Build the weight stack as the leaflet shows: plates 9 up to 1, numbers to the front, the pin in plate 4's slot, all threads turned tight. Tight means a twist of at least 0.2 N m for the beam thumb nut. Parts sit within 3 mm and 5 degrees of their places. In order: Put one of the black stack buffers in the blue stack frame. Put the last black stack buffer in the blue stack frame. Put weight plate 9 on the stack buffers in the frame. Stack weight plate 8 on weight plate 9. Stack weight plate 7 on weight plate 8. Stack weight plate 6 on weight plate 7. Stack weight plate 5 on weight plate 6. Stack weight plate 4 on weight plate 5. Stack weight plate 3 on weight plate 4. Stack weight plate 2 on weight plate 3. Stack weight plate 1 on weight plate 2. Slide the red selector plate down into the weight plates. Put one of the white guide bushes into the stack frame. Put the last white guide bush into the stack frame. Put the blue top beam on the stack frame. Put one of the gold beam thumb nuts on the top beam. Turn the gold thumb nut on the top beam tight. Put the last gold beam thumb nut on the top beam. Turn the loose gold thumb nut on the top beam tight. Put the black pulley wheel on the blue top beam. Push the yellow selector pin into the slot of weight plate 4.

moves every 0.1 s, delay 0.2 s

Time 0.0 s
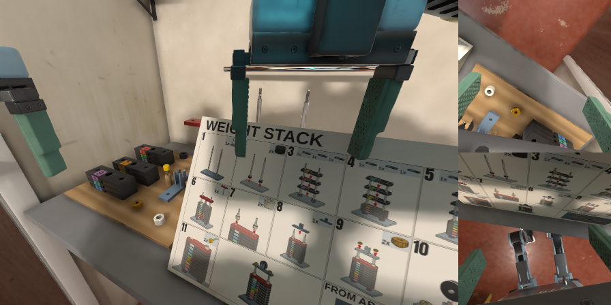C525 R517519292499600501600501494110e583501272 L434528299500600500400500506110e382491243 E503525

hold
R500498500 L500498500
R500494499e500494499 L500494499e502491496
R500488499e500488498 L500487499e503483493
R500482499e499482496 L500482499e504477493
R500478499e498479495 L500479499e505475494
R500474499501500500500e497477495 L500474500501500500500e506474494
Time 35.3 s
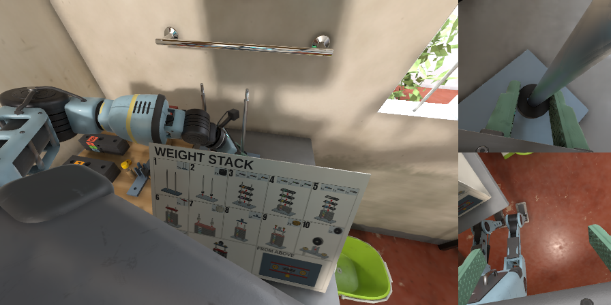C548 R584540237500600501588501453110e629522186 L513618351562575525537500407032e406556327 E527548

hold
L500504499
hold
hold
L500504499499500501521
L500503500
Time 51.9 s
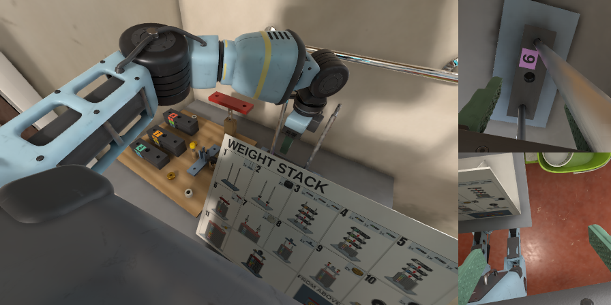C548 R584540237500600501588501453110e629521185 L545584343497600508560495580068e471526325 E527548

L500441499e505471488
L500441499
L491454505
L475477516
L460494526
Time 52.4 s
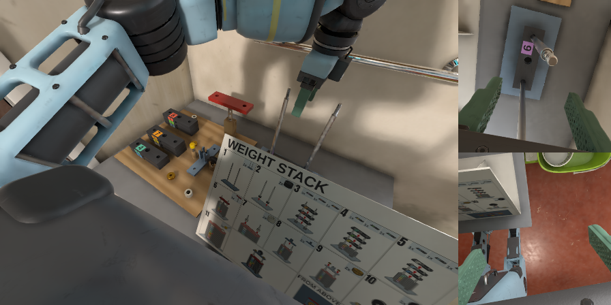C548 R584540237500600501588501453110e629521185 L545556343497600508560495580068e472512320 E527548

L452499531499499501500e460499513
L449501532e457500511
L449503531e460503511
L449507531499499501500e460508509
L449510531e464509508
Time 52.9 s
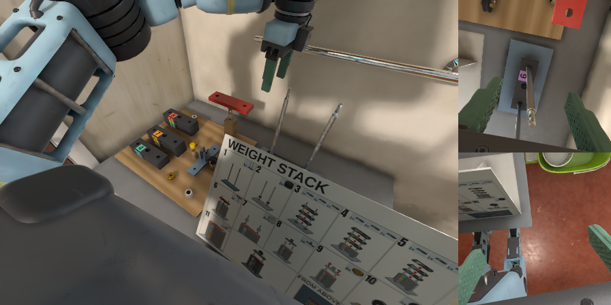C548 R584540237500600501588501453110e629521185 L519553360497600507560496580068e451512327 E527548

L450514531499499501500e465509505
L451518530
L452522530499499501500
L453525529
L455527529
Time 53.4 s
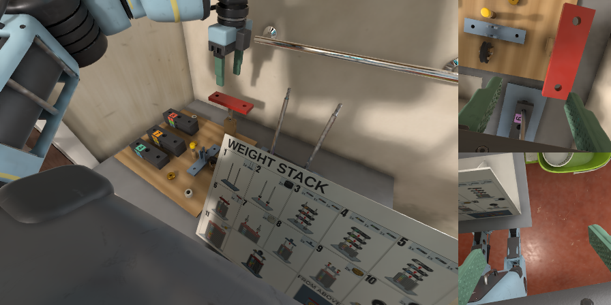C548 R584540237500600501588501453110e629521185 L492561377495600505558498581068e433518331 E527548

L455528528500499501500e479514501
L455529528e482512500
L456529528e486514500
L456530528500500500500e488516501
L457531527
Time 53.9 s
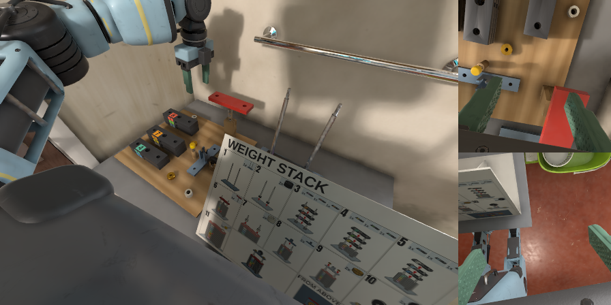C548 R584540237500600501588501453110e629521185 L468577392494600505557500582068e422527331 E527548

L459534526
L462538525
L470538520
L482534512
L492523506
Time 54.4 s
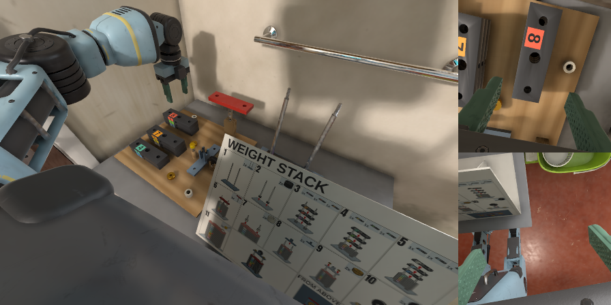C548 R584540237500600501588501453110e629521185 L447596406494600504557500582068e420538332 E527548

L497510502
hold
hold
hold
L501516499
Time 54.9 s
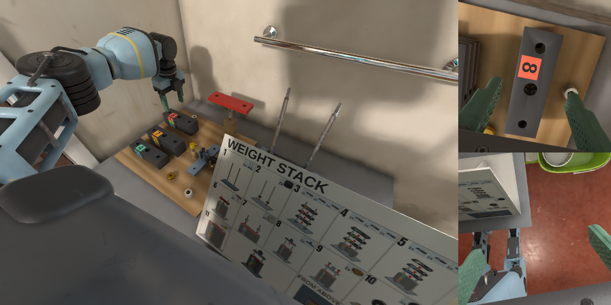C548 R584540237500600501588501453110e629521185 L444602407494600505557500582068e421541333 E527548

L502532499e503512501
L501538499499499500500e506515500
L501532500e507514500
L501520499
hold
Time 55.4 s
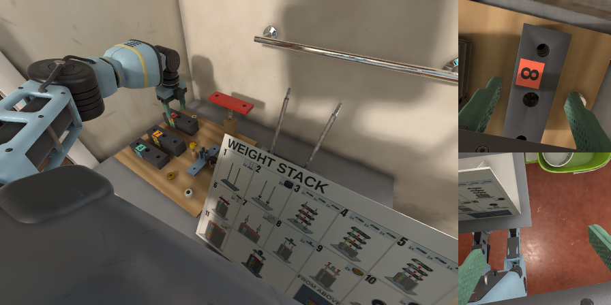C548 R584540237500600501588501453110e629521185 L445616407494600504556500583068e423547333 E527548

hold
hold
L500500500500500500460
L500500500500500500460
L500500500500500500460
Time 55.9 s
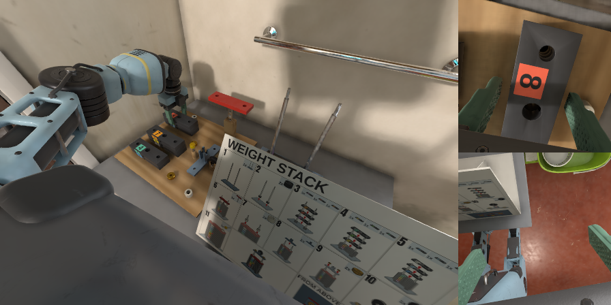C548 R584540237500600501588501453110e629521185 L445618407494600504556500583068e423548333 E527548

L500500500500500500460
L500497500500500500490
L500485500500500500490
L501470500500500500490
L505455498501500499500
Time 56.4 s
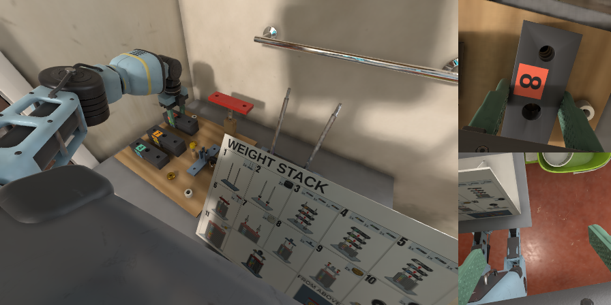C548 R584540237500600501588501453110e629521185 L445617406493600504556501583050e423547333 E527548

L510446493
L516442489
L522442486500501500500e498471497
L526442484e501471495
L528442482501501499500e502472496
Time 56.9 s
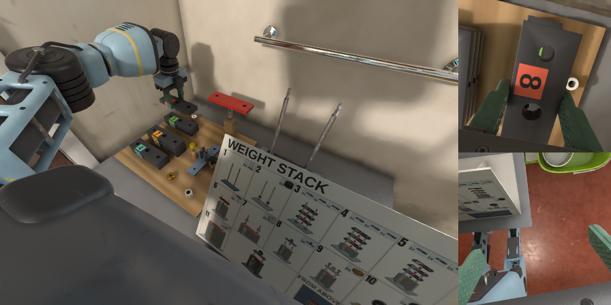C548 R584540237500600501588501453110e629521185 L450593403494600505557500582050e419535332 E527548

L530443481e506475495
L531446480500501499500e512475497
L535449478500501499500e515477497
L539452476501501499500e516477496
L543460473e519481496
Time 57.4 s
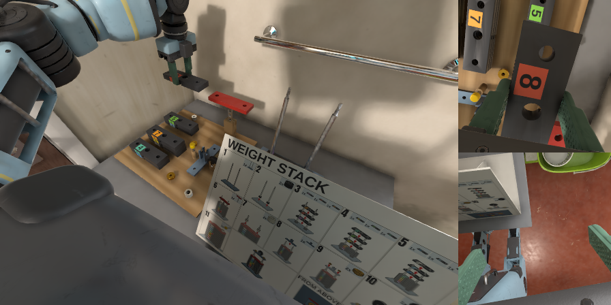C548 R584539237500600501588501453110e629521185 L467562392495600506558498581050e423521330 E527548

L547466471501501499500e523481497
L550474469e524485496
L551480467500501499500e526488497
L552488466500501499500e528490497
L553494467e530492496
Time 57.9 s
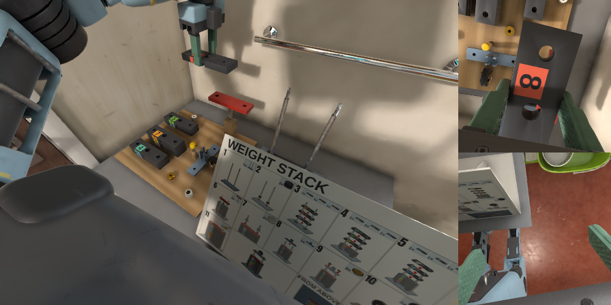C548 R584540237500600501588501453110e629521185 L489548379496600508559496581050e435512328 E527548

L553497467500501500500e533495495
L553497466e536494493
L553497466e538495491
L553498467e541497489
L552501467e542498486
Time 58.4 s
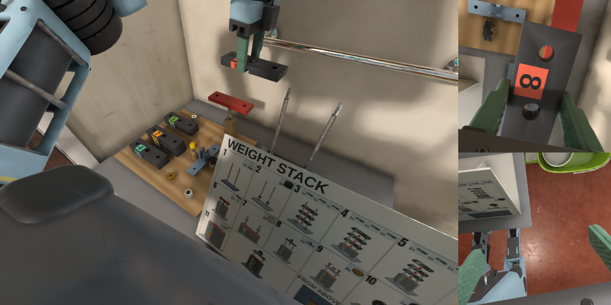C548 R584540237500600501588501453110e629521185 L518546360496600508560496580050e454509325 E527548

L550503468e541500484
L539506475e532503487
L526509483501500499500e520504493
L512507492e509505498
Le503500499
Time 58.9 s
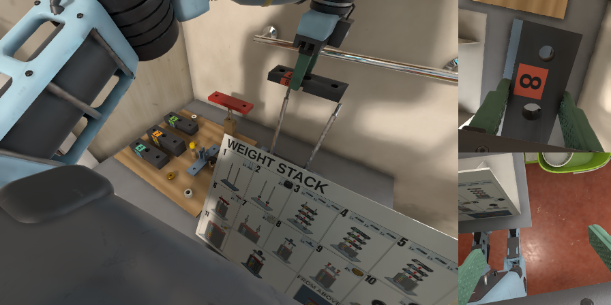C548 R584540237500600501588501453110e629521185 L543549344496600508560496580050e473510319 E527548

hold
hold
L500497499
hold
hold
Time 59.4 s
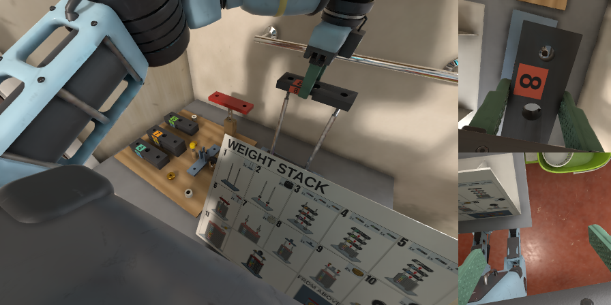C548 R584540237500600501588501453110e629521185 L545551343497600508560495580050e474511318 E527548

L501498499
L502502499
L501509499
L500514499
L500515499499500500500
L500515499
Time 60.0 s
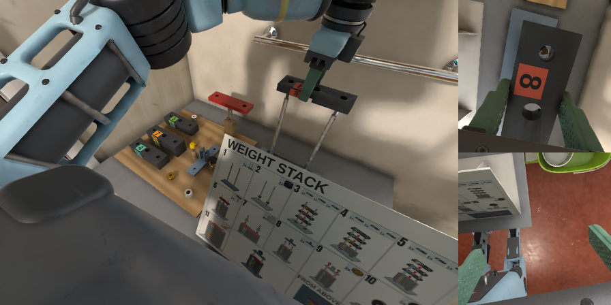C548 R584540237500600501588501453110e629521185 L545555343497600508560495580050e474513320 E527548

L500516499
L500523499e496509505
L500532500e496512506
L499539500e496517508
L499542499e497521508
